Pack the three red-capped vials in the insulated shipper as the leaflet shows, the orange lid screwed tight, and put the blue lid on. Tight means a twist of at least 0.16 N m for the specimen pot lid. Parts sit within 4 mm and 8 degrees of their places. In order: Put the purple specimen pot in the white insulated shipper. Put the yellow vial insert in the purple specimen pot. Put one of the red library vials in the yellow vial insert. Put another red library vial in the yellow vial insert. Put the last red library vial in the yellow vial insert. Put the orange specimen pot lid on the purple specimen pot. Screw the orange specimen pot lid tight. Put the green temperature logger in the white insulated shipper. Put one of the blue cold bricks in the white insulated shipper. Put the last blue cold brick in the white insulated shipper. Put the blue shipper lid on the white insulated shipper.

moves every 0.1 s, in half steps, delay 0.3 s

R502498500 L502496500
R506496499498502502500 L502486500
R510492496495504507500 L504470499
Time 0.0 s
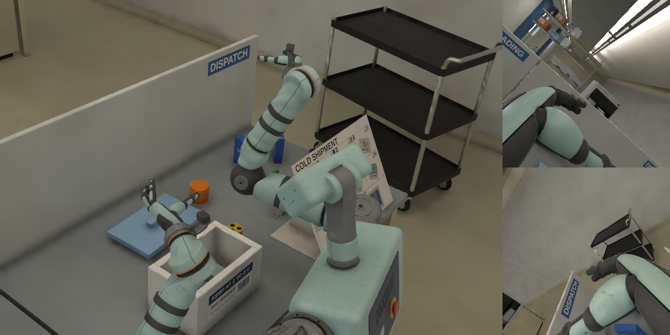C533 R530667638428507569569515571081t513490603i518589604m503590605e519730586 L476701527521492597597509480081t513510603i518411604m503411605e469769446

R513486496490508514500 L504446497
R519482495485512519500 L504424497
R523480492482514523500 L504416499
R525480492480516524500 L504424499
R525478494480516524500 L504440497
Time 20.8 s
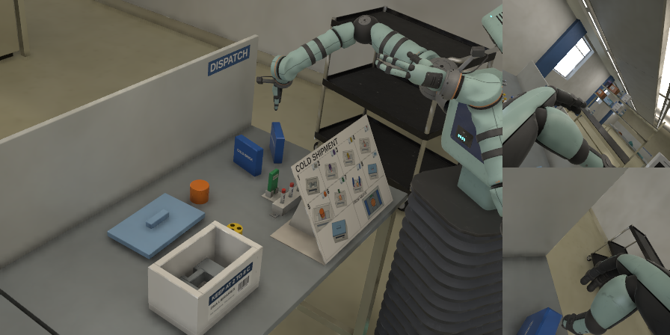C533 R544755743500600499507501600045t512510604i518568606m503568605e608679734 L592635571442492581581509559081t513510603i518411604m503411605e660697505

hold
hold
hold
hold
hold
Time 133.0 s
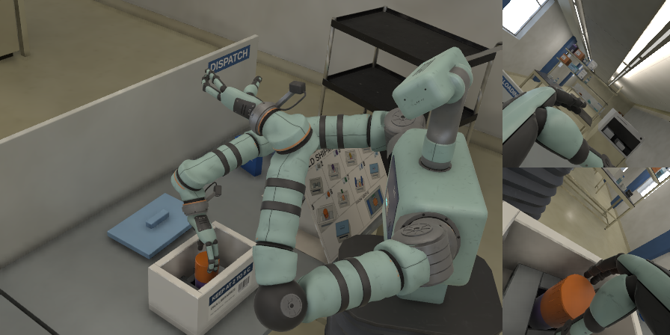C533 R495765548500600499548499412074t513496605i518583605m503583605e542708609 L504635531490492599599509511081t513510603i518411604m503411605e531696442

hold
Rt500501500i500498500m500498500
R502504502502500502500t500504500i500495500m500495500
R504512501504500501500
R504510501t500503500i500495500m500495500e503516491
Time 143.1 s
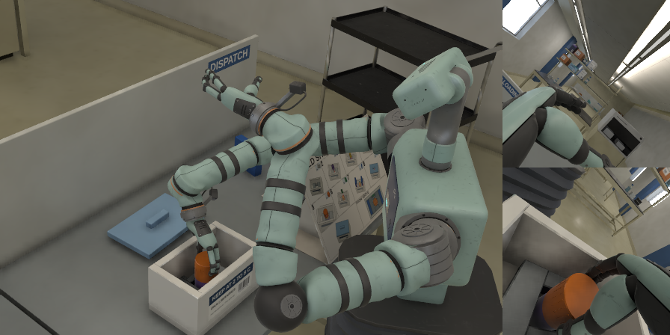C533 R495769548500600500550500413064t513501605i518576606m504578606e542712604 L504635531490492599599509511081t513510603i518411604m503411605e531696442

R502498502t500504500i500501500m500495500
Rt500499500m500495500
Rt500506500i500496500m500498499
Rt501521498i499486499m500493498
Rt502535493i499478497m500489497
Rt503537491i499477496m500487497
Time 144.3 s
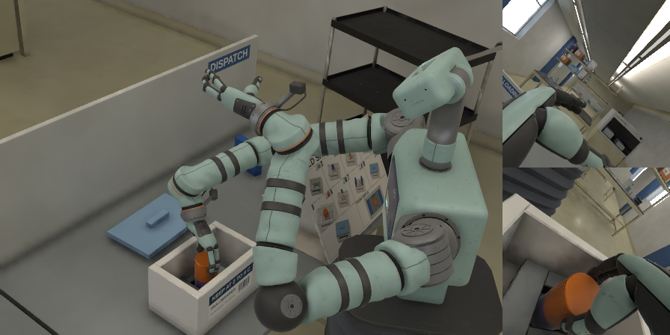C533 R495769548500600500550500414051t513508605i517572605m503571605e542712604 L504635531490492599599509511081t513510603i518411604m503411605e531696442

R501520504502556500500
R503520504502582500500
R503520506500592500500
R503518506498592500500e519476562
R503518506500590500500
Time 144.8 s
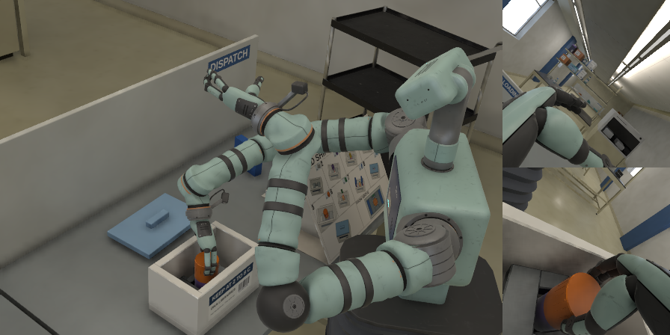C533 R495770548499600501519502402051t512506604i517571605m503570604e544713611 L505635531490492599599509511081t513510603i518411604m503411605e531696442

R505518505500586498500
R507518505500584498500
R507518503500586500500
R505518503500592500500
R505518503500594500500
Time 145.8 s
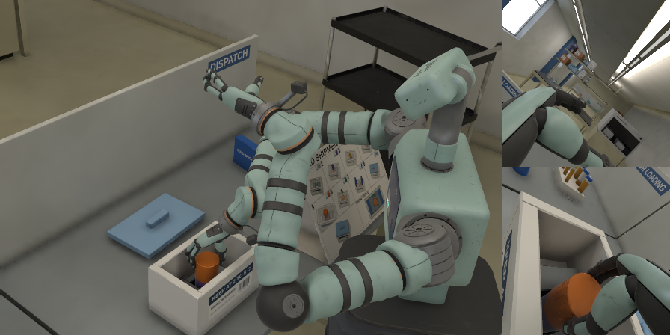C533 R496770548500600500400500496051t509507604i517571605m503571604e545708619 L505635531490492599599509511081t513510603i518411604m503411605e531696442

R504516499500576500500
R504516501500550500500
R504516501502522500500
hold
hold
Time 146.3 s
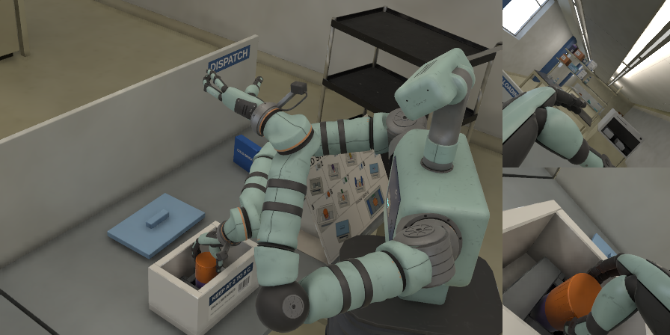C533 R496770548499600500426499567051t508507604i518571605m503571604e541711601 L505635531490492599599509511081t513510603i518411604m503411605e531696442

hold
R504510501t505525496i500484498m500491499
R504504501t501506500i500496500m500498500
R504500501t500499500i500501500m500501500
R504496501t500499500i499501500m500501500
R504492501t500499500i499502500m500502500
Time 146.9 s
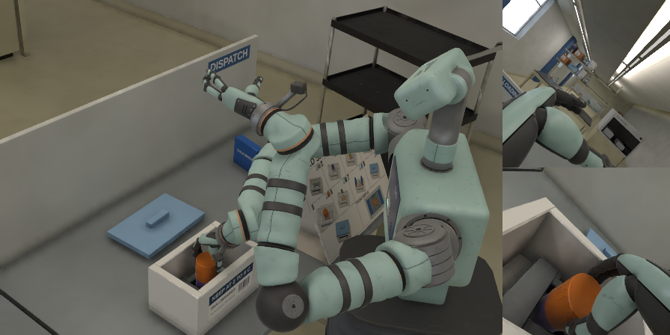C533 R496770548499600501429499570052t507507604i518571605m503571605e540710598 L504635531490492599599509511081t513510603i518411604m503411605e531696442

R504490501t500498500i500502500m500502500
Rt502493500i500506500m500506500
Rt504493500i500508500m500508500
R502496502t504495500i500505500
Rt504499500i500501500m500502500
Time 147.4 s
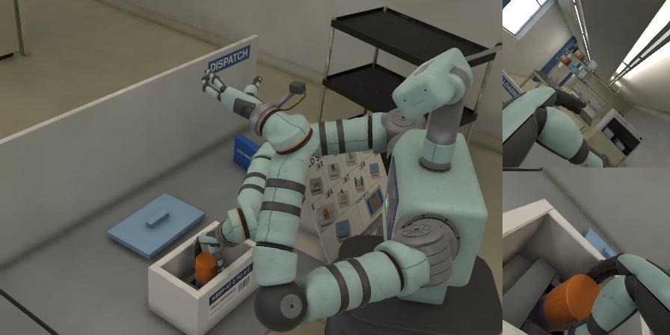C533 R496769548500600501429499571058t507504604i518574605m503574605e540709598 L504635531490492599599509511081t513510603i518411604m503411605e531696442

Rt502501501m500499501
Rt502501501
hold
Rm500499500
hold
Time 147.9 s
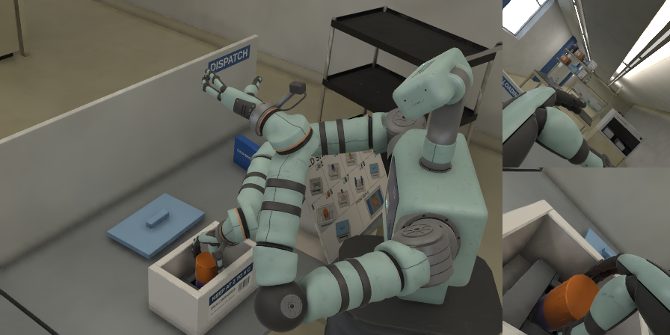C533 R496769548500600501429499571069t512498604i518580605m503580605e540709598 L504635531490492599599509511081t513510603i518411604m503411605e531696442

hold
R503498504
R503498506
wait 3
R502482502
R502468502
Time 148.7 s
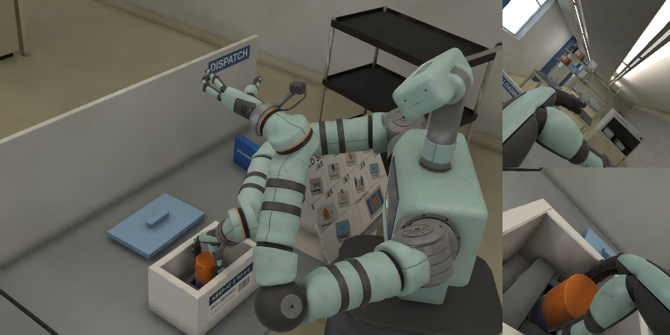C533 R496769548500600501429499571068t513499605i518580605m503579605e540709599 L504635531490492599599509511081t513510603i518411604m503411605e531696442

R504468501
R504474499
R502482500
hold
hold
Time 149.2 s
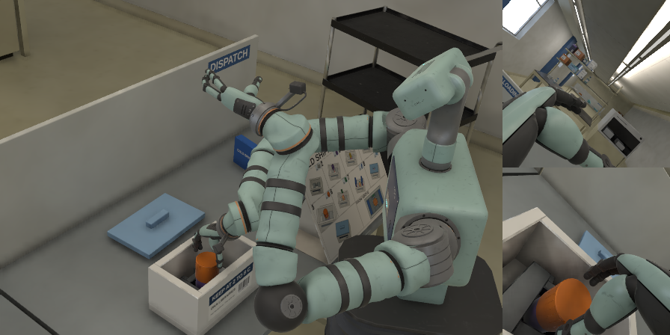C533 R496763548500600501429499571068t513499605i518580605m503579605e540706599 L504635531490492599599509511081t513510603i518411604m503411605e531696442

hold
Rm500499500
Rt500498500i499503501m500488498
Rt500494499i497506500m501467484
Rt500492499i496508499m501462469
Rt500493498i496506498m501473464
Rt500495499m501488475
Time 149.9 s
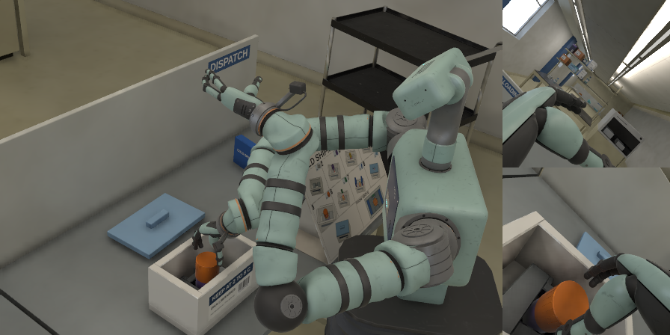C533 R496762548500600501429499571067t513498605i517582605m503572604e539705599 L504635531490492599599509511081t513510603i518411604m503411605e531696442

hold
Rt500499500m501498494
Rm500499496
hold
R502492502e500490500 L505492503
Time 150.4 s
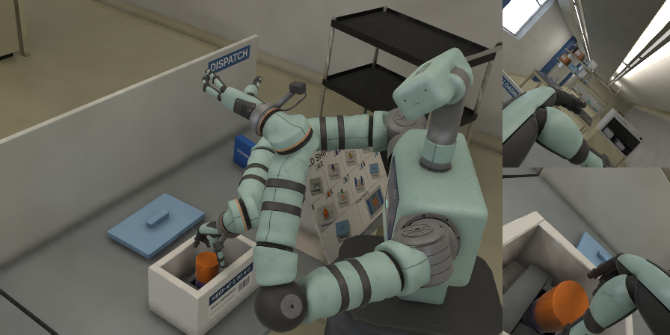C533 R496762548500600501429499571060t513489603i513586605m505537566e539705599 L504635531490492599599509511081t513510603i518411604m503411605e531696442

R502478502e500462498 L507478503e504480497
R504460501e501436494 L506462501e507462495
R504448501e503426493 L506450501e508454497
R504452501e505434493 L504452501e506458499
R502458502e505442493 L502458502e506462499
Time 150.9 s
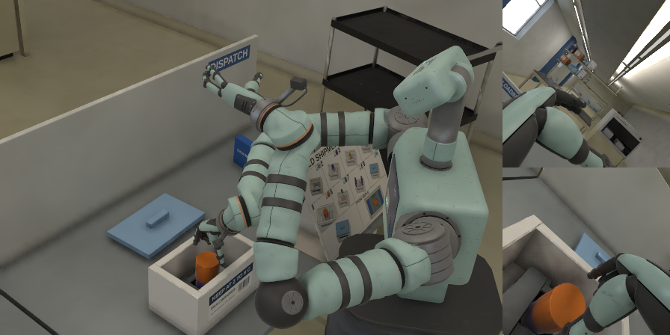C533 R496759548500600501429499571059t513489603i513586605m505536563e539701599 L504632531490492599599509511081t513510603i518411604m503411605e531694442

R502462502e505446493 L501462504e506464499
R502462502e505446493 L499464504e506464499
R500470502e505450491 L500470502e506470497
Re501470492 L502486502e506488497
hold
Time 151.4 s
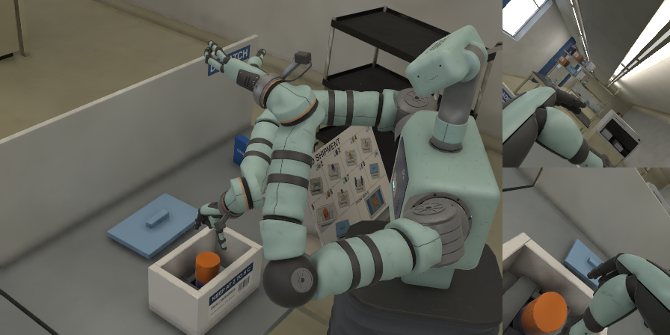C533 R496747548500600501429499571059t513489603i513586605m505536563e540682597 L505620531490492599599509511081t513510603i518411604m503411605e533681441

hold
L503496504
R503494504
hold
B496494508
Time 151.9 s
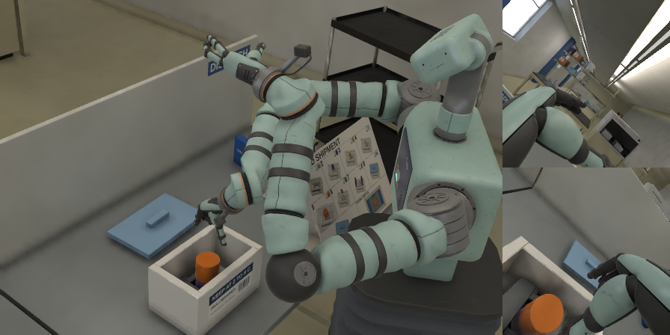C533 R496745548500600501429499571059t513489603i513586605m505536563e541675595 L504618531490492599599509511081t513510603i518411604m503411605e534677440

B487484524
R509494505498500500500 B479473540
B473464552
B469458561
B467456564
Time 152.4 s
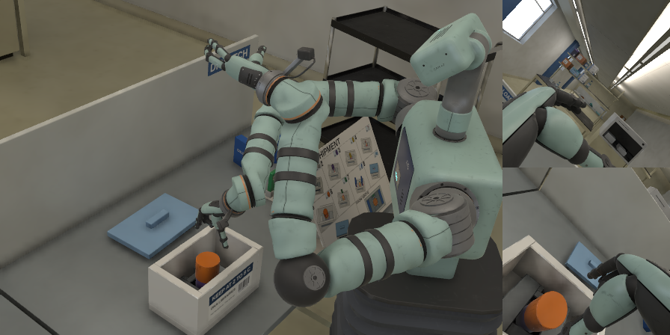C533 R498745545500600502426499567059t513489603i513586605m505536563e541674596 L506619528485492598598508516081t513510603i518411604m503411605e540677441

B469458561
B473463553
B480473540
R491502493 B488484524
hold
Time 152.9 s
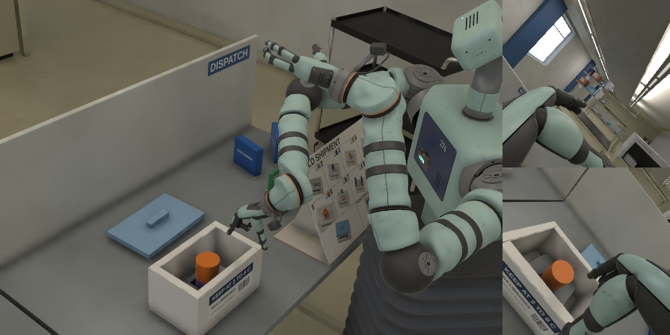C533 R520744542499600500413499548059t513489603i513586605m505536563e547675599 L533617529463492592592510538081t513510603i518411604m503411605e580677447

hold
hold
hold
hold
hold
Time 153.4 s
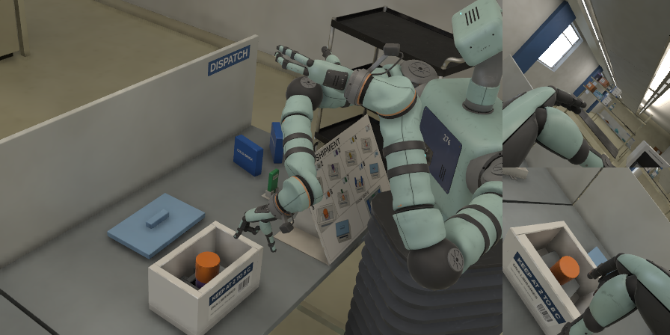C533 R522745540500600501410500543059t513489603i513586605m505536563e549675599 L536618527457492590590509544081t513510603i518411604m503411605e595678451

hold
hold
hold
hold
R499490516502496500500t500504501i500495500
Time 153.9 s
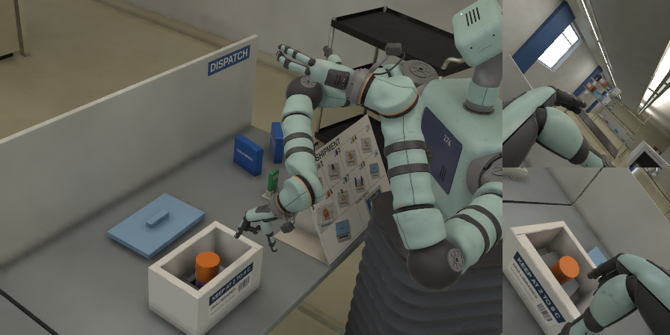C533 R523744541500600500410499543059t513489603i513586605m505536563e549674600 L537617528457492590590509543081t513510603i518411604m503411605e594677451

R495482539504490501500t500510501i500490500
R487486567507482503500t500511501i500489500
R483496590509476503500t500507501i500496500
R479504601510472500500t500512501i500494501m500500498
R477510601510472500500t500502500i500499500m500500499
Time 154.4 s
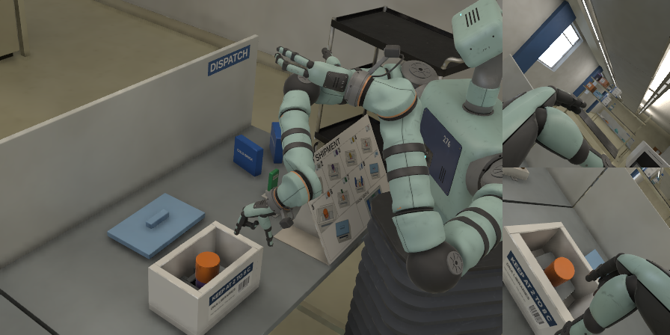C533 R521743545499600503407498538049t513496604i513578606m505536563e548673604 L536618526457492590590509543081t513510603i518411604m503411605e595677451

R477512601511472502500t500502499i500500499
R479514601511472502500t500500499m500500501
R479514601513472502500t500506500i500495500
R479514603513470502500t501522498i501478498m500500498
R481516603511470502500t500499500i500500499m501500500
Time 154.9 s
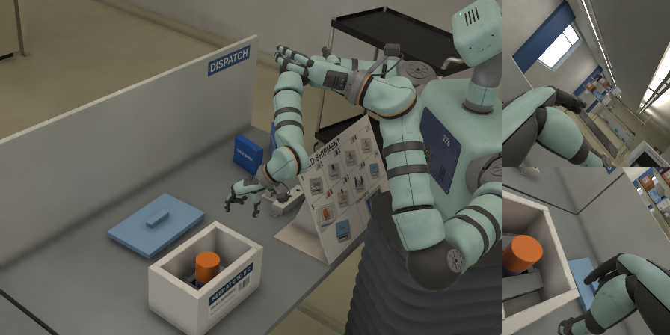C533 R514745573495599511401494511039t513504605i513574606m505536562e546673631 L536618527457492590590509543081t513510603i518411604m503411605e595677451

R483516602511470502500t500494500i500507500e541492584
R488516604511470502500m500500501e544486576
R494516603511470504500i500505500e547486569
R504520603513470502500
R510514602513470502500
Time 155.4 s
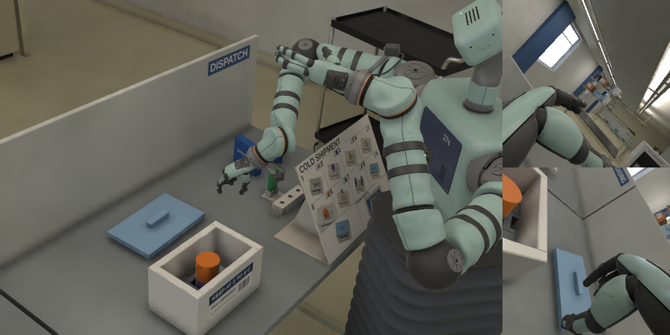C533 R507750602488597520402492481033t513508605i513571605m506536562e555673658 L536617527457492590590509543081t513510603i518411604m503411605e595677451

R524516601511470502500
R537516597511470502500
R552516588511472502500
R565514580511472502500
R574514574511474502500
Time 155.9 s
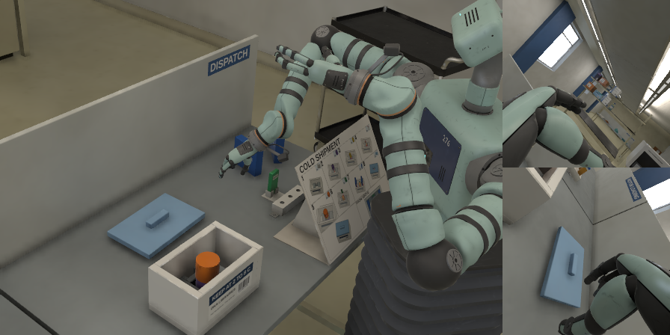C533 R509756631479594525412493453038t513505605i513574605m505536562e570669677 L536618527457492590590509543081t513510603i518411604m503411605e595677451

R579514569509476503500
R576514566509476503500
R572516563508478501500
R562520554508480501500
R550524544506484501500
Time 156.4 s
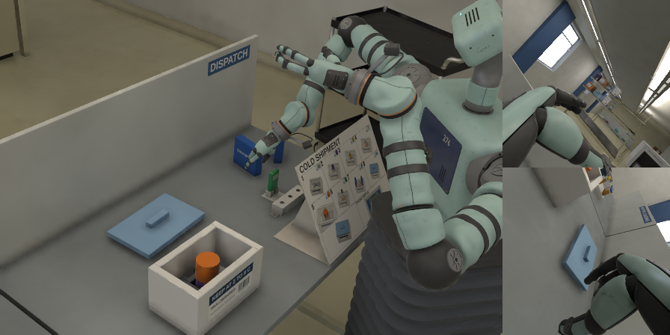C533 R527760654469591528427496431038t513505605i513574605m505536562e590666690 L536618528457492590590509543081t513510603i518411604m503411605e595677451

R535524528504488501500
R519520515
R509508505
hold
R502496498
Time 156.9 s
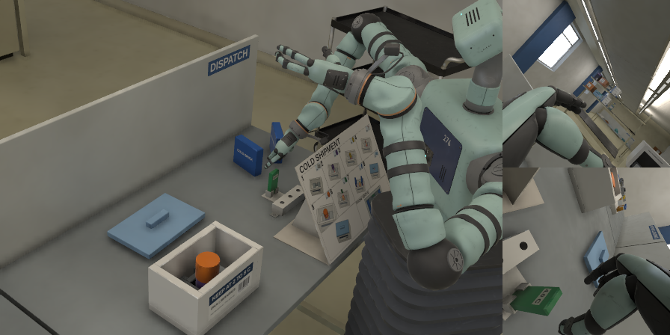C533 R541767666464589528439500421038t513505605i513574605m505536562e601664694 L536618528457492590590509543081t513510603i518411604m503411605e594677451

hold
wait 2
R502496498
R501496496
hold
hold
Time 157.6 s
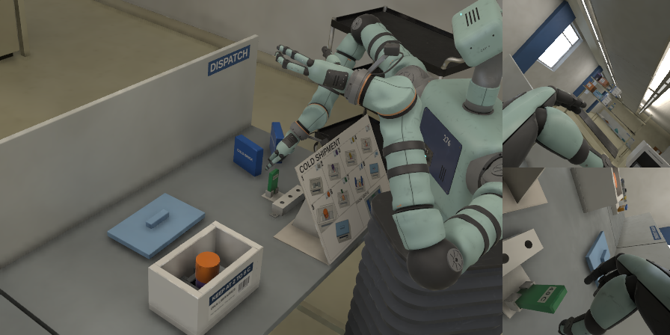C533 R541768667464589528439500421038t513505605i513574605m505536562e601665694 L536618528457492590590509543081t513510603i518411604m503411605e594677451

hold
R504508499500498500500t500504500i500495500
R506520499
R506526501500498500500t500504500i500495500e479520496
R504528501t500504500i500497500e479520496
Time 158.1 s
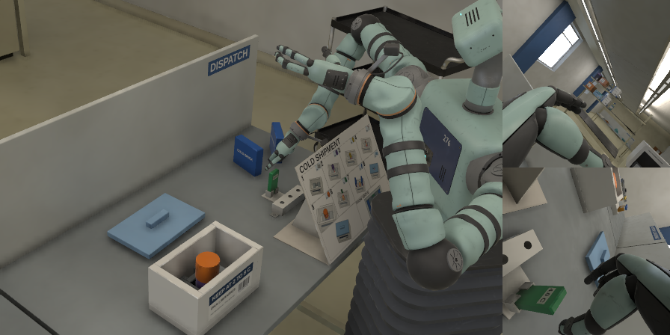C533 R541768666464589528439500421038t513505605i513574605m505536562e601665694 L536618527457492590590509543081t513510603i518411604m503411605e594677451

R502522500t500499500i500499500e487520498
R502516500t500508499i500490499m500500499
R502506498t500501500i500499500m500500501
Rt501511499i501490499m500500499
Rt500499500i500504500m500500501
